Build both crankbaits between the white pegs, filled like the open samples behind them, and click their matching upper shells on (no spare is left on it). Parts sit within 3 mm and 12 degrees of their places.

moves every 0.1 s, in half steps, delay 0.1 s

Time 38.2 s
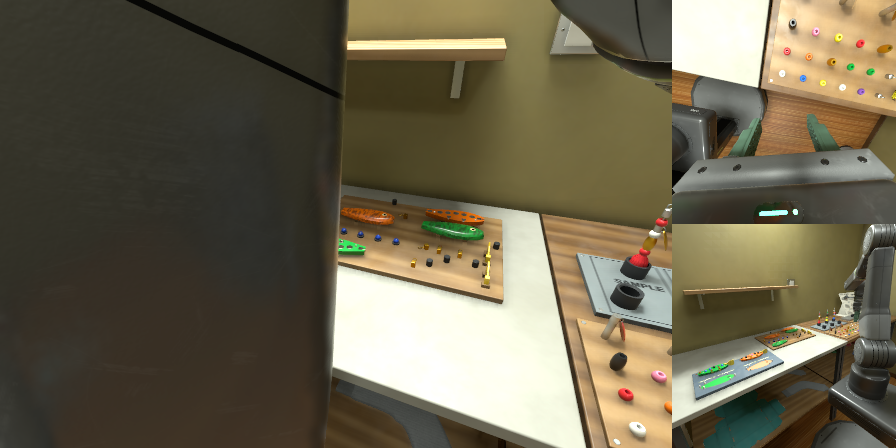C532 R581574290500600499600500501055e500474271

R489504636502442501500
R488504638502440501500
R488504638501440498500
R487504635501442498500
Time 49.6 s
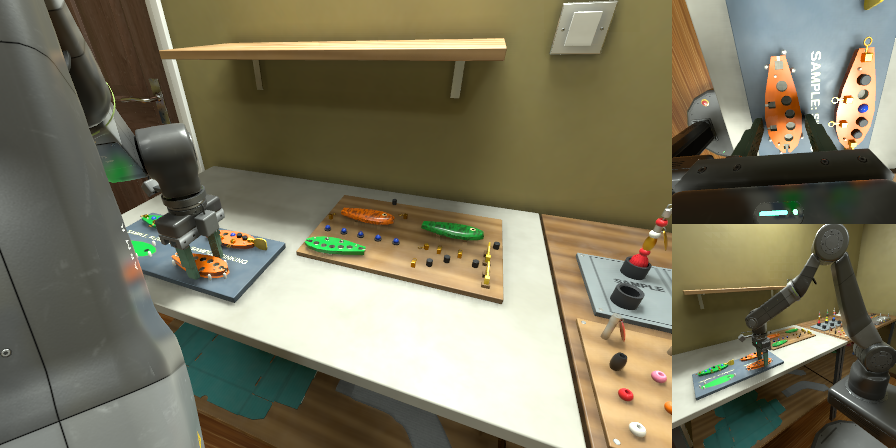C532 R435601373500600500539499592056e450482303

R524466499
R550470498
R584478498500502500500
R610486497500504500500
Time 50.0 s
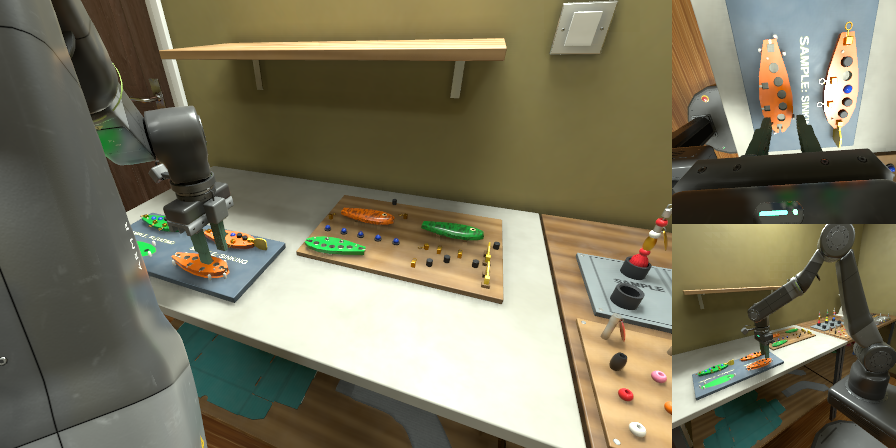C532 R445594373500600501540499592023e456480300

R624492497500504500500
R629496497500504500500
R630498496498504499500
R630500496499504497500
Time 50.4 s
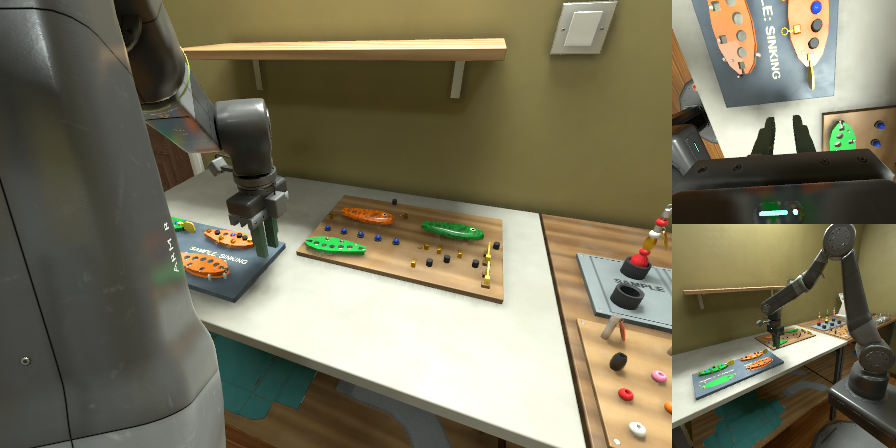C532 R473593373500600500543500590023e466478300

R630500498501504498500
R630500498501504498500
R630500498500504500500
R630498498500504500500
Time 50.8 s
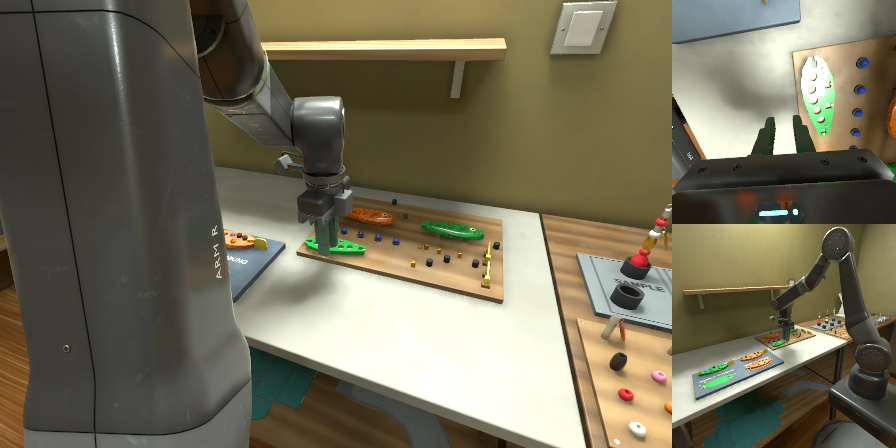C532 R502594373499600500545500589023e477480302

R631498497499506497500
R629500497
R619504498501502498500
R607510498501502498500
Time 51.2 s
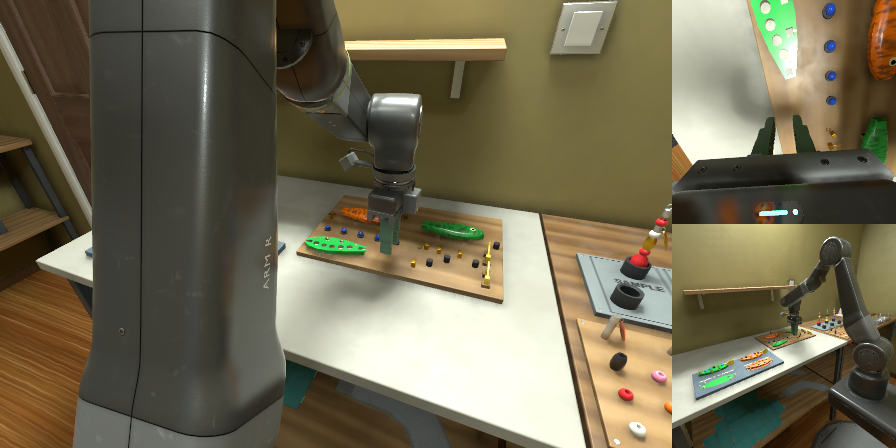C532 R530594372500600500548500588023e489483307

R579514497
R550516498
R524512499
R508510498
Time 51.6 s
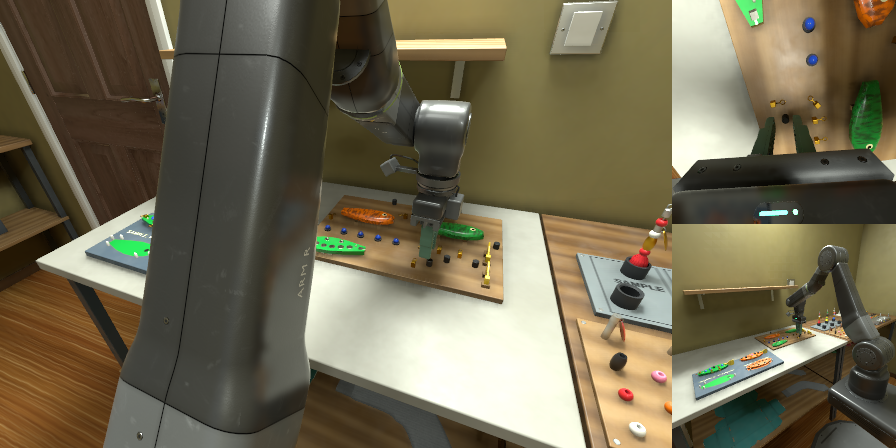C532 R542597372500600500549500587023e496487310

R500504500
hold
R498498499
hold
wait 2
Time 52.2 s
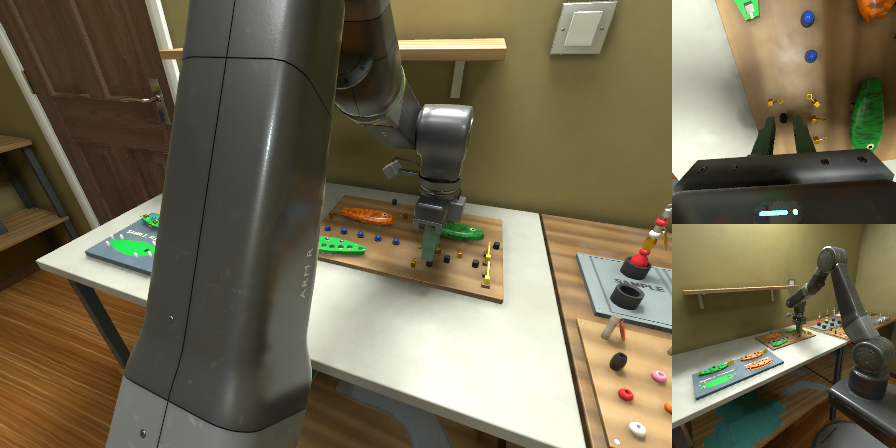C532 R543598372501600500548499587023e496487311

hold
R497498498
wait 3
R500508500
R501516498
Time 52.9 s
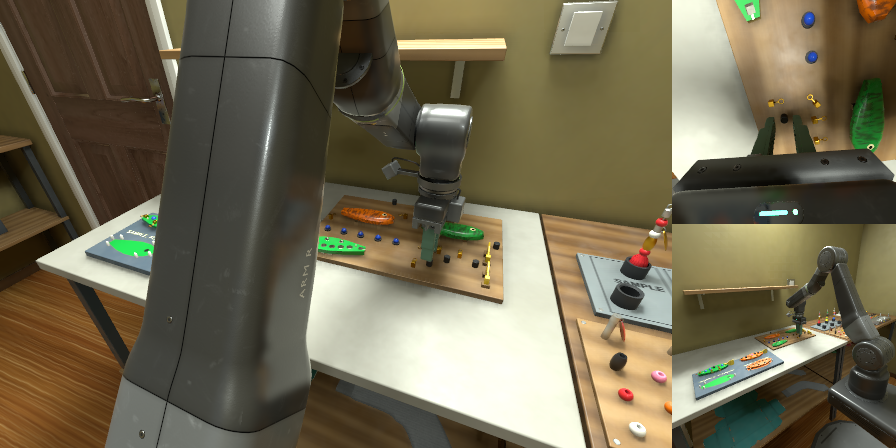C532 R542598372501600500548499587023e496487311

R501518498
R499514497
R498510499
R498506499
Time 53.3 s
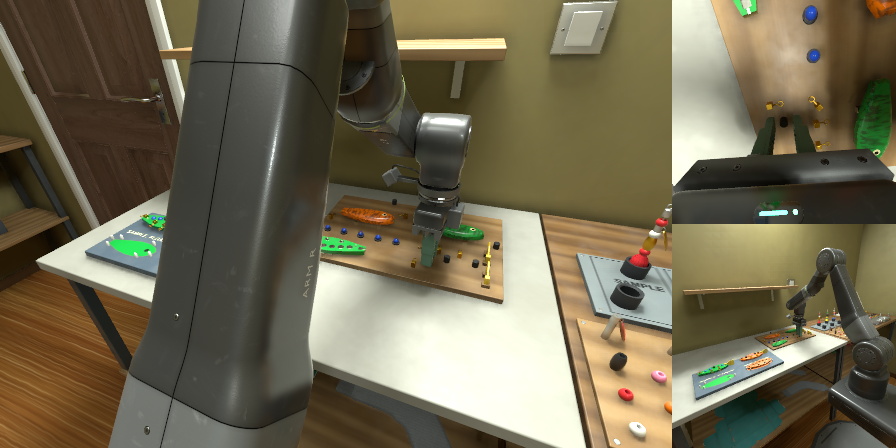C532 R543602372501600500548500587023e497488313

hold
hold
R500498500500502500484
hold
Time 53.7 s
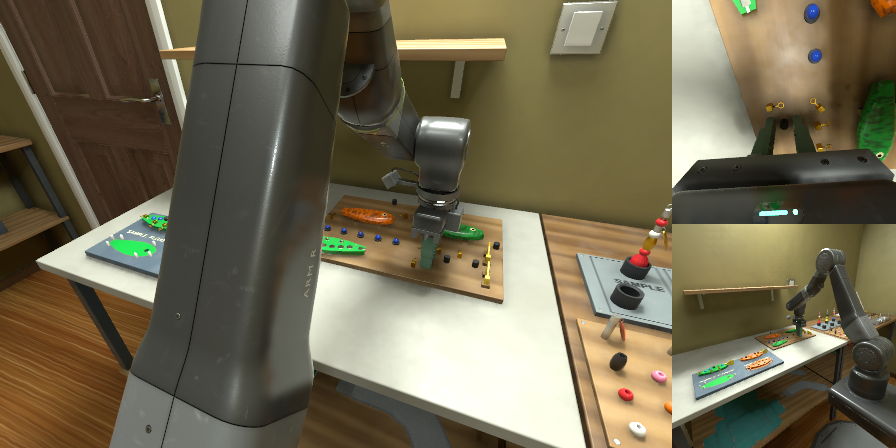C532 R542603372501600500549500587023e497488313

R499500497500500500500
hold
hold
hold
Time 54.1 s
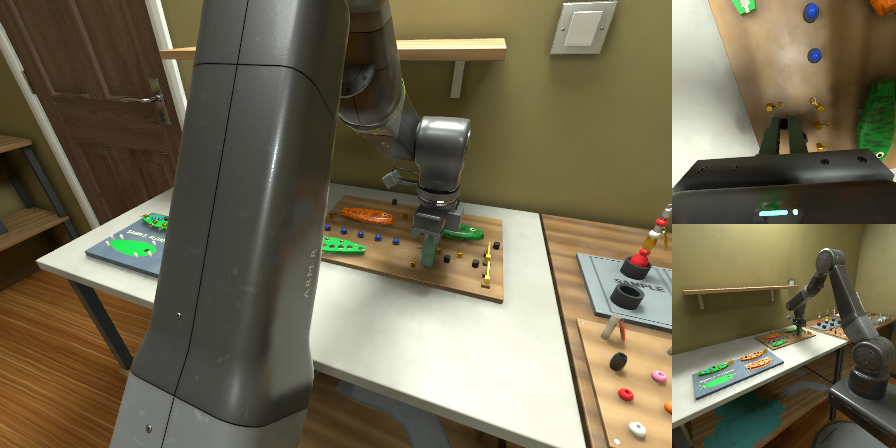C532 R542603372500600500549500587010e497488313

R498498499500500500497
R498498499500500500497
R500498500500500500497
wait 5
R498488499
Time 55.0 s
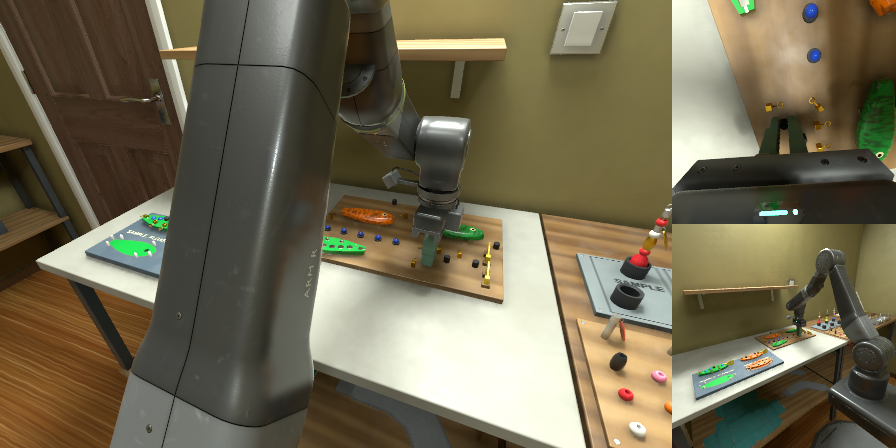C532 R543603372500600500549500587010e497489313

R494476499
R473466498
R444466499
R408472500500502500500
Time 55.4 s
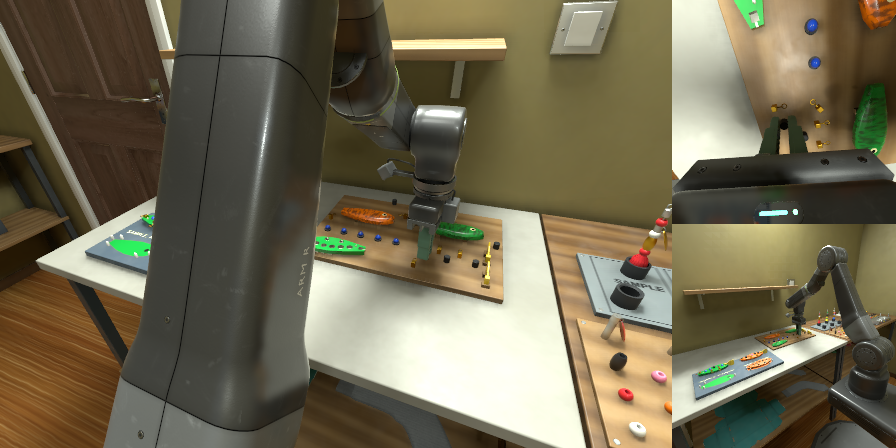C532 R537596372501600500549500587010e493485309

R381482499500504500500
R365488499500504500500
R362492499499504502500
R362494499501504503500
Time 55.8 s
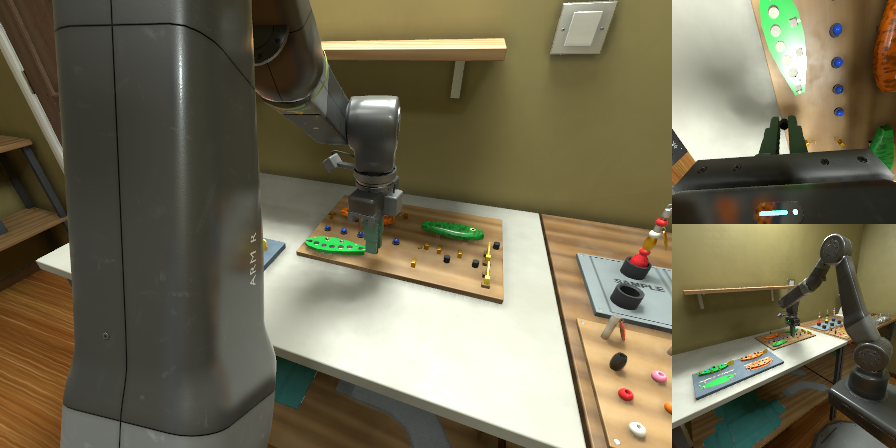C532 R508594372501600500552500586010e479480303

R359494500501506503500
R359494500
R361492501500504500500
R362494499500506500500
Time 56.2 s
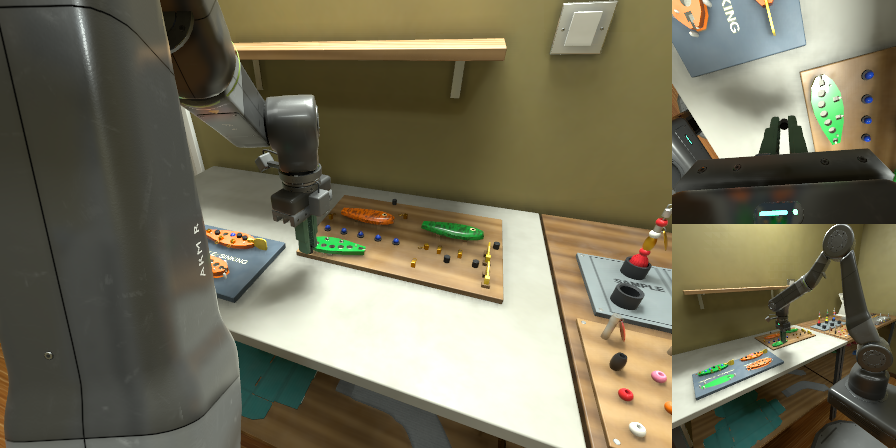C532 R478592373501600500555499584010e468478299

R362494499501506503500
R366498500501504503500
R375502500
R404510499499502502500
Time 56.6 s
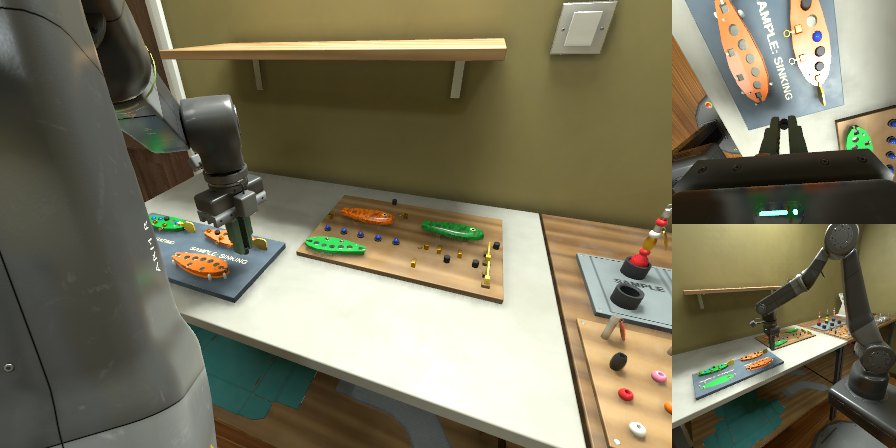C532 R448592372501600500557499582010e457479298

R436514501
R468514502
R488510500
R498506499
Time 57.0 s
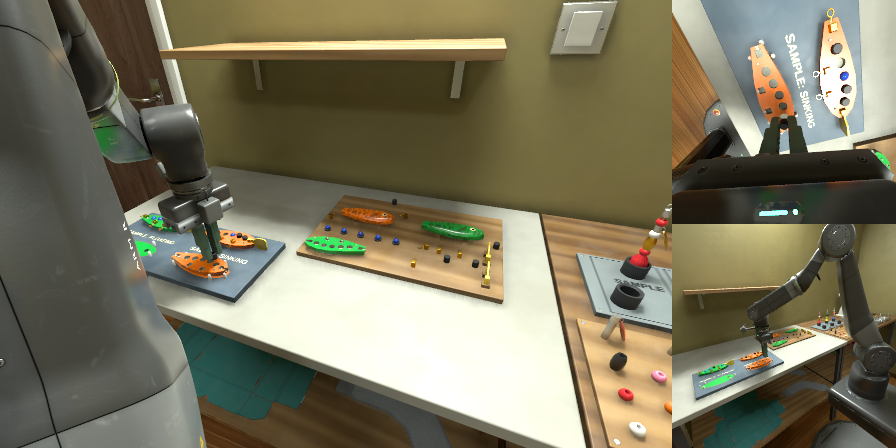C532 R439595373500600500558500582010e453480300

hold
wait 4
R504498498
hold
hold
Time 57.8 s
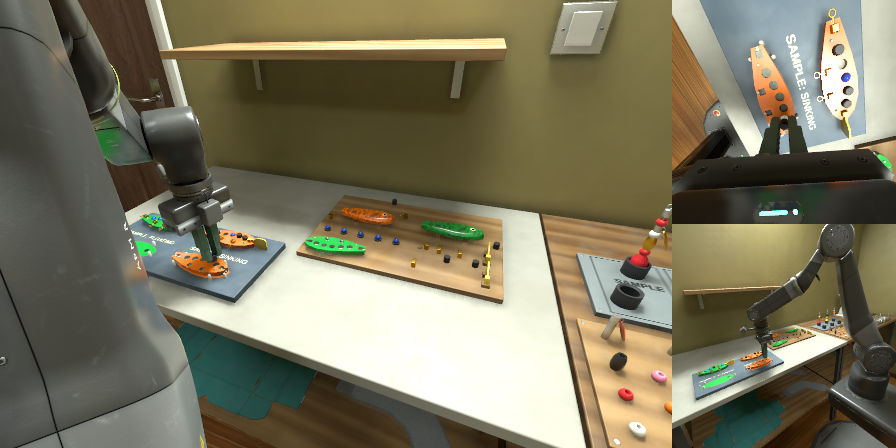C532 R439596373500600500558500582010e453480301

hold
R501504498
R501508498
R501510498
R501508498
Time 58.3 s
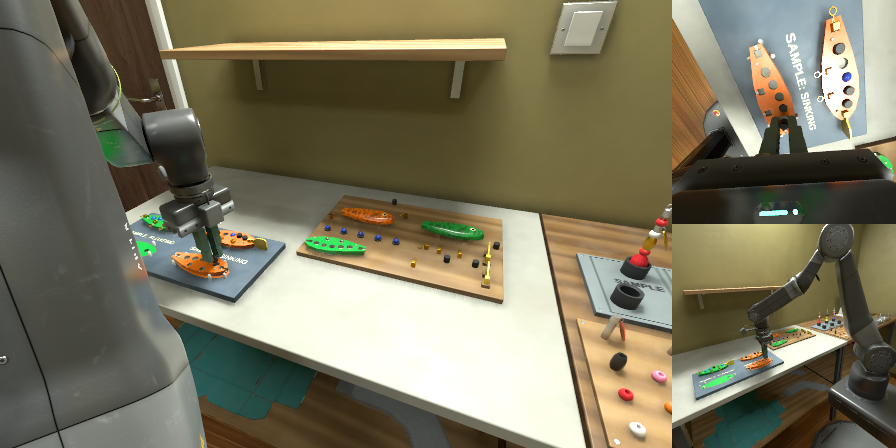C532 R439597373500600500558500582010e453481301

R501508498
R501506498
R501504498
hold
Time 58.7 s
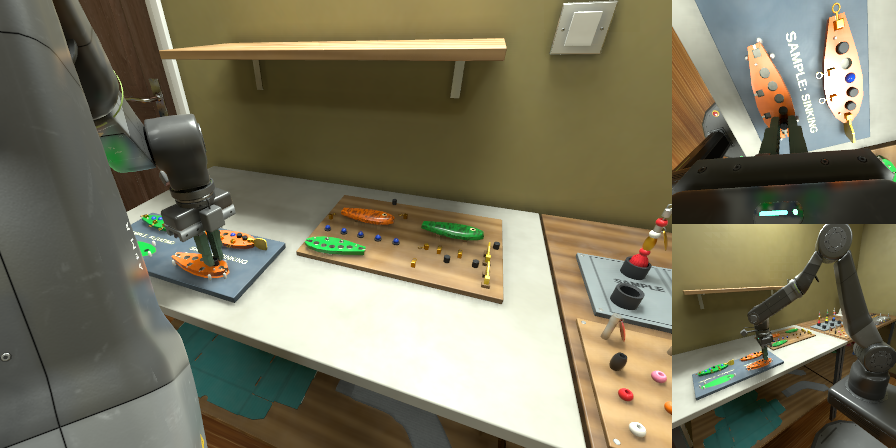C532 R439599373500600500558500582010e452481302

hold
hold
R503502499
R503504499500500500510
R502502497500500500506
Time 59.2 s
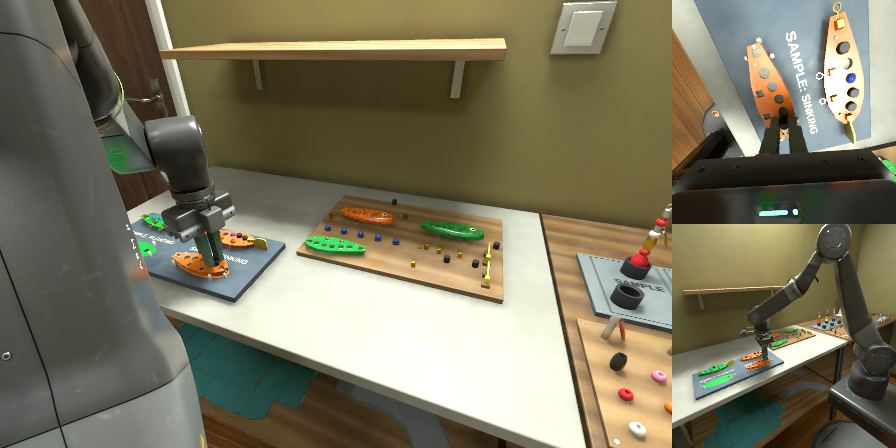C532 R440599373500600500558500582010e452482303

hold
R501498498
hold
hold
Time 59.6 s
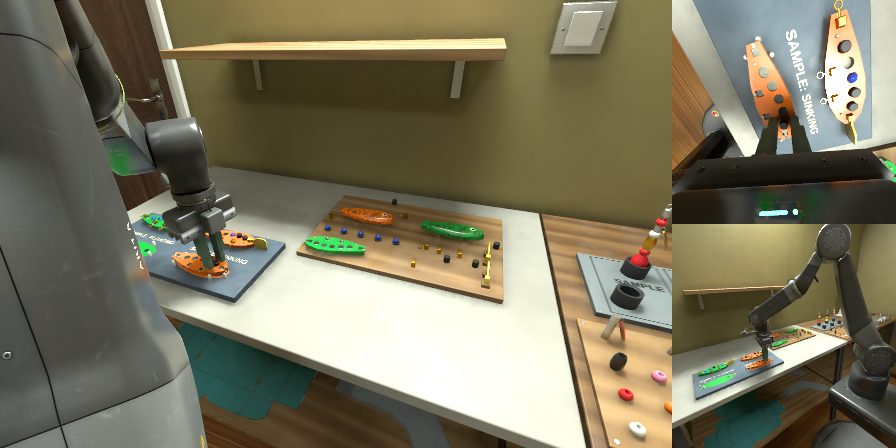C532 R440600373500600500558500582016e452482303

hold
hold
R501490498
R506480499502500501507
R527474498
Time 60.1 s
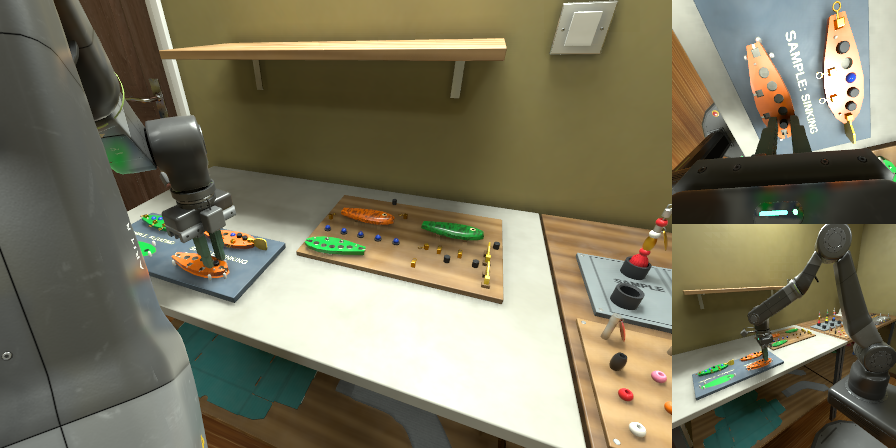C532 R440598373500600500558500582016e453481302

R553472498500500500500
R587476500500498500500
R615486501500496500500
R629494500
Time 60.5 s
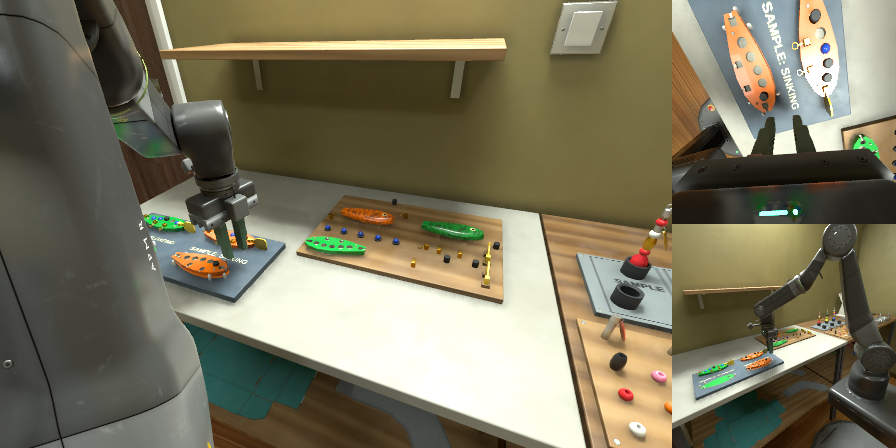C532 R458593373500600500557500582023e461479299

R632500499501496498500
R634500500501496498500
R637500500499496497500
R637500500498496499500
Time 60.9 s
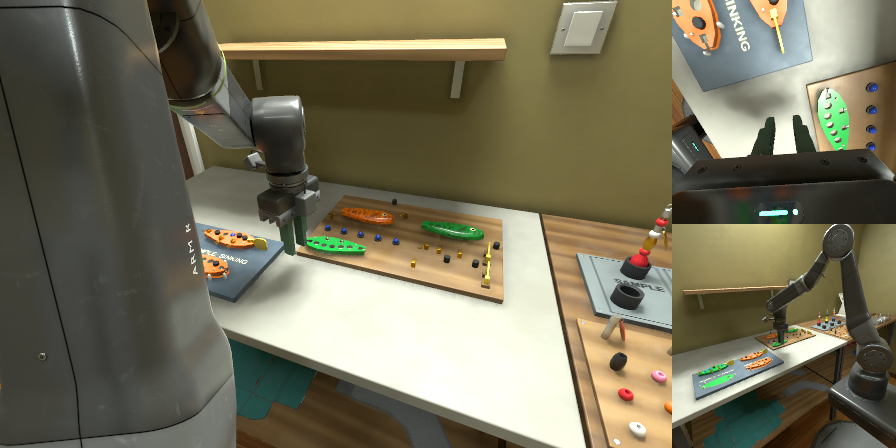C532 R487593373500600500554500584023e471479301

R634500500500496500500
R634500500501496498500
R637500500499494497500
R635502501
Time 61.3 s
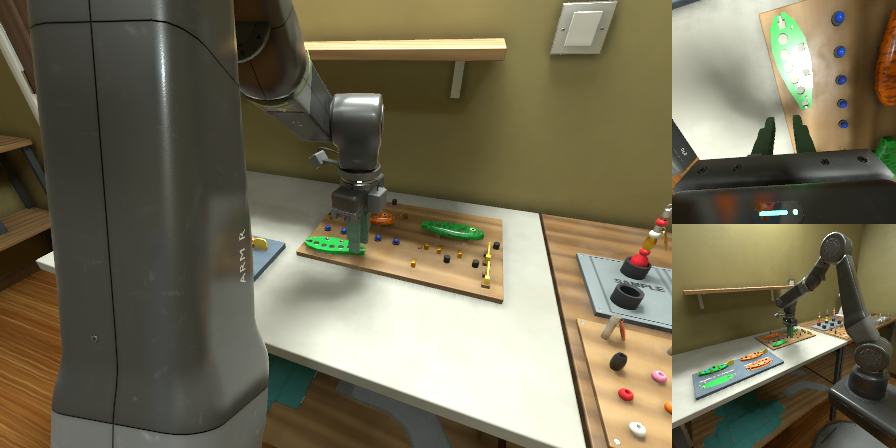C532 R517593374500600500551500586023e483482305

R634502500501496498500
R627504501501496498500
R615508501
R587514500
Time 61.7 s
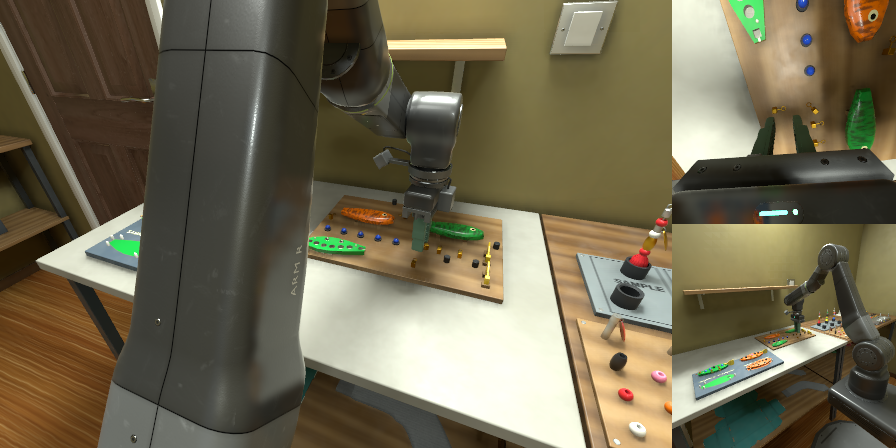C532 R544594374500600500549500587023e497487311

R557518500
R526516500
R508510498
hold
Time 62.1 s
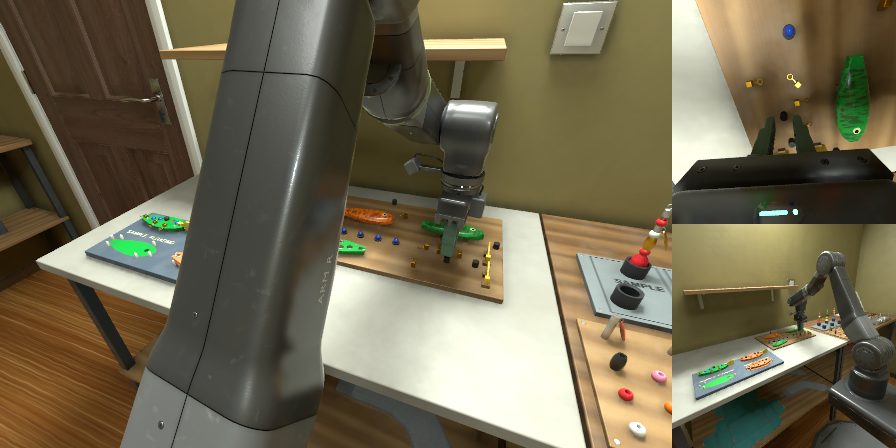C532 R552598374500600500549500587023e502490314

R498500499
hold
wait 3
R496500500
hold
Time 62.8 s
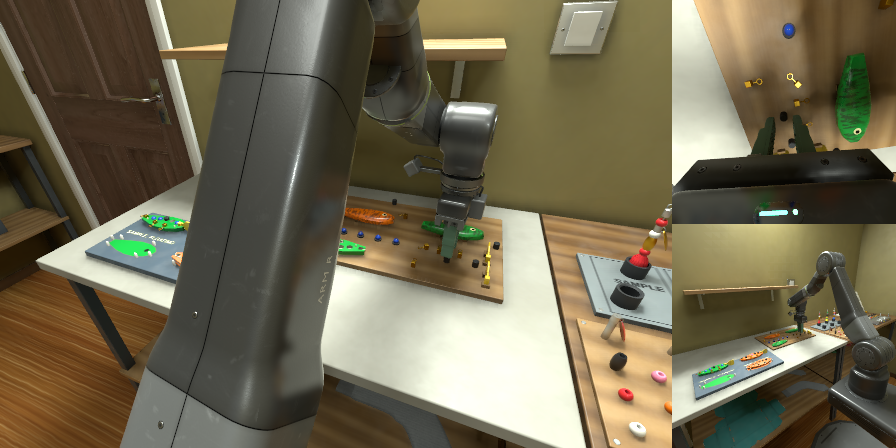C532 R552598374500600500549500587023e501490314

R498498499
hold
hold
R499506497
R501514498
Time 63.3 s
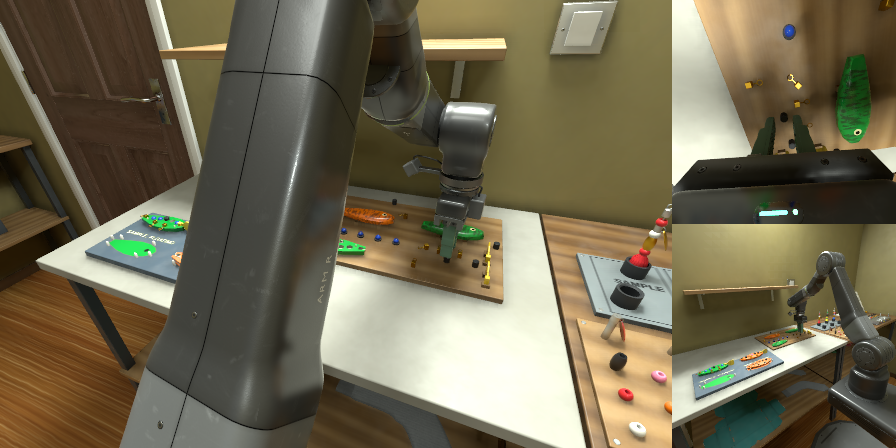C532 R552599374500600500549500587023e501490314

R501518498
R499514497
R499510497
R498506499
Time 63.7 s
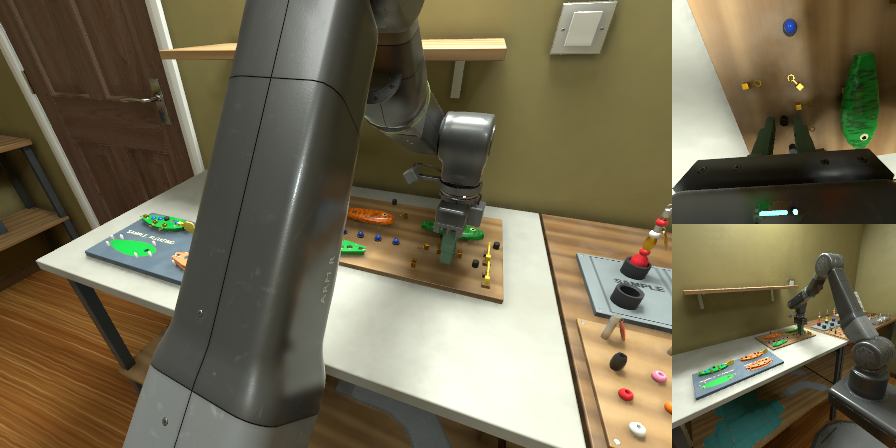C532 R552602374500600500549500587023e502492315

hold
hold
R500498500500498500484
hold
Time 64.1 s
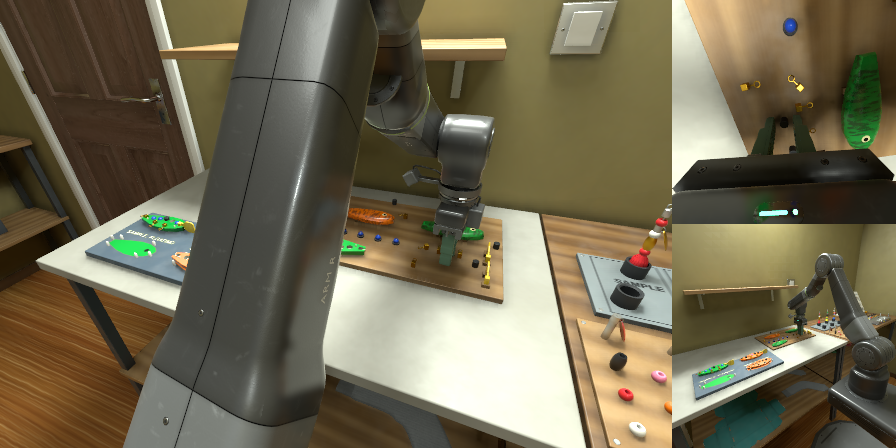C532 R552603374500600500549500587023e502492316

hold
hold
hold
hold
R499486497500502500497
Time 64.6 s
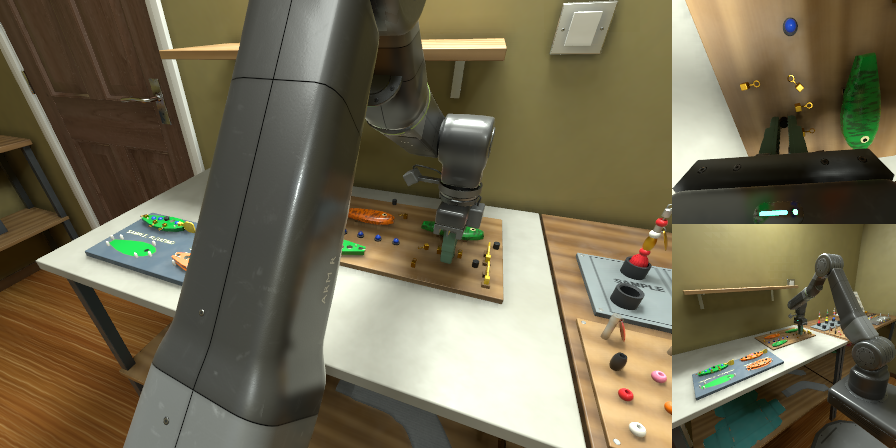C532 R552603374500600500549500587010e502492316

R495474497500500500497
R472468499500500500497
R443468500500500500497
R411474499500498500497
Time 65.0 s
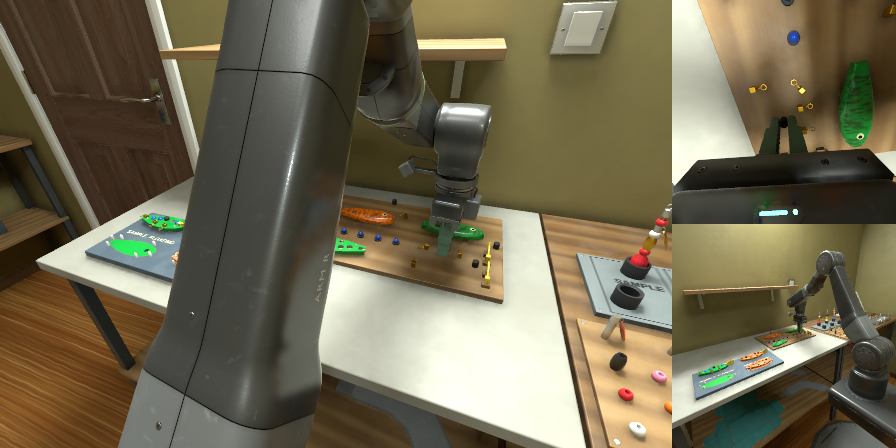C532 R546597374500600500549500587010e498488312

R383480498500496500497
R366488500500496500497
R363492500500496500497
R363494500500496500497
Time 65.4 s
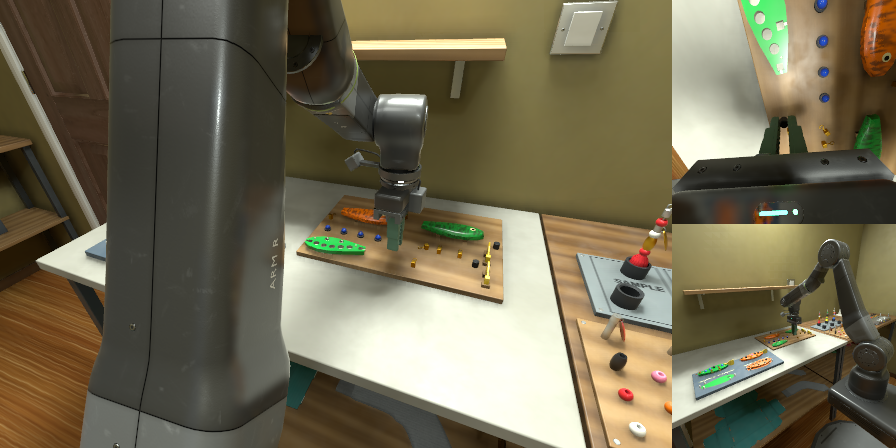C532 R519594374501600500546500589010e484482306

R363494500502496501497
R363494500501496503497
R362494499499496502497
R362494499500496500500
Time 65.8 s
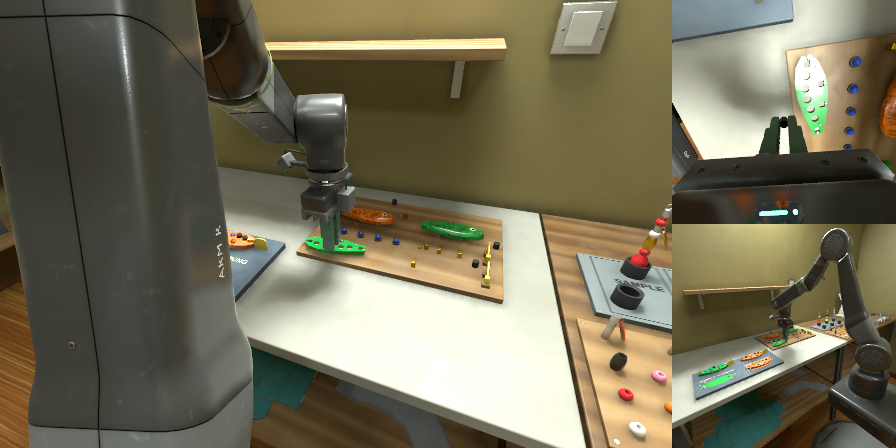C532 R488593375501600500544500590010e472479302

R363494500502496501497
R363494500501496503497
R365494501499496502497
R370498502499496502500
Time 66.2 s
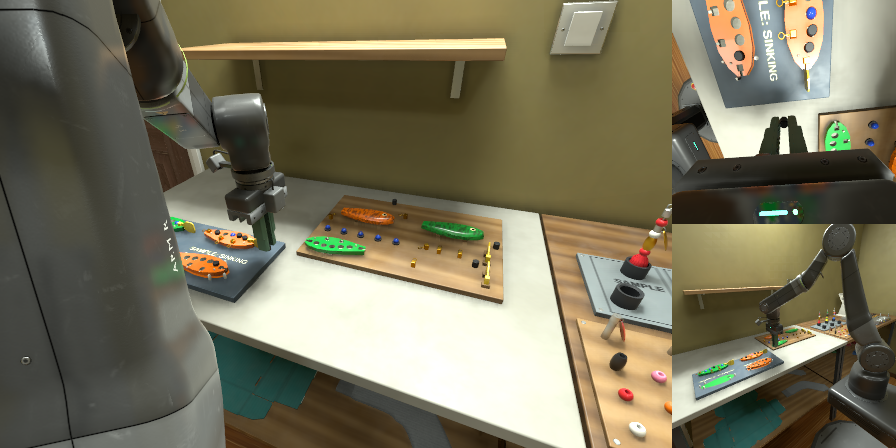C532 R458592375501600500541499591010e461479299

R380504501499496502497
R407510501501498503497
R438516502502500501497
R469514500502500501497
